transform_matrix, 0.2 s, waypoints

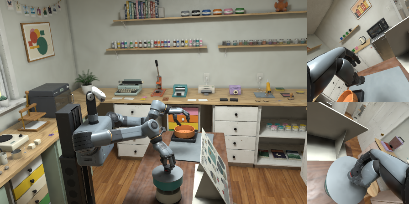R 551 -290 193, 0 1 -100, 75 -67 -1, 31, tips 17 21 124, 26 69 125, 6 69 124, -14 43 56. L 618 185 244, 44 9 -89, -87 -20 -45, 44, tips 16 -17 123, 26 -77 125, 6 -77 125, -15 -77 121. Base. Camera 689 -1487 943, -15 94 -31, 99 15 -5
right matrix: 0.667 0.745 0.001 0.551 0.745 -0.667 0.011 -0.290 0.009 -0.006 -1.000 0.193; gripper: 0.031; thumb: 0.017 0.021 0.124; index: 0.026 0.069 0.125; middle: 0.006 0.069 0.124; ring: -0.014 0.043 0.056
left matrix: 0.221 -0.871 0.438 0.618 -0.975 -0.200 0.095 0.185 0.005 -0.448 -0.894 0.244; gripper: 0.044; thumb: 0.016 -0.017 0.123; index: 0.026 -0.077 0.125; middle: 0.006 -0.077 0.125; ring: -0.015 -0.077 0.121
base: 0.000 0.000 0.000

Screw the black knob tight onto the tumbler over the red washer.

right matrix: 0.372 0.928 -0.003 0.550 0.928 -0.372 0.011 -0.292 0.009 -0.007 -1.000 0.192; gripper: 0.038; thumb: 0.016 0.017 0.123; index: 0.027 0.075 0.125; middle: 0.006 0.075 0.124; ring: -0.014 0.042 0.058
left matrix: 0.221 -0.871 0.438 0.618 -0.975 -0.200 0.096 0.184 0.004 -0.448 -0.894 0.244; index: 0.027 -0.077 0.125
